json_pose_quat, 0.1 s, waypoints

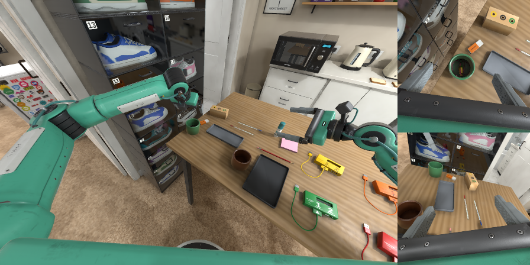R 555 -317 1093, 67 66 -35, 74 -52 44, 110. L 682 75 1055, 51 -13 -85, -26 -97 0, 110. Camera 137 3 1427, 72 4 -70, 5 -100 0
{"right": {"position": [0.555, -0.317, 1.093], "rotation": [0.085, -0.661, -0.485, -0.566], "gripper": 0.110}, "left": {"position": [0.682, 0.075, 1.055], "rotation": [0.034, 0.953, -0.125, 0.273], "gripper": 0.110}}

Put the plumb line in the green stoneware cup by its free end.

{"right": {"rotation": [0.084, -0.661, -0.485, -0.566]}, "left": {"position": [0.682, 0.075, 1.056], "rotation": [0.032, 0.953, -0.126, 0.273]}}
